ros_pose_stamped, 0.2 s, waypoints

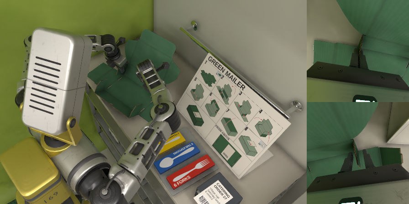R 536 118 54, 32 4 -95, 12 -99 0, 30. L 504 343 49, 27 3 -96, 12 -99 0, 2. Base. Camera -44 -507 1036, 42 47 -78, 74 -67 0
right_pose: {position: {x: 0.5361, y: 0.1181, z: 0.0538}, orientation: {x: -0.984, y: -0.060, z: -0.165, w: 0.009}}
right_gripper: {position: 0.0303}
left_pose: {position: {x: 0.5036, y: 0.3425, z: 0.0493}, orientation: {x: -0.989, y: -0.060, z: -0.135, w: 0.008}}
left_gripper: {position: 0.0023}
base: {forward: 0.0000, left: 0.0000, turn_left: 0.000}

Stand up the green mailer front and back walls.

right_pose: {position: {x: 0.5240, y: 0.1173, z: 0.0796}, orientation: {x: -0.983, y: -0.060, z: -0.173, w: 0.011}}
left_pose: {position: {x: 0.5039, y: 0.3422, z: 0.0492}, orientation: {x: -0.989, y: -0.059, z: -0.138, w: 0.008}}
left_gripper: {position: 0.0000}
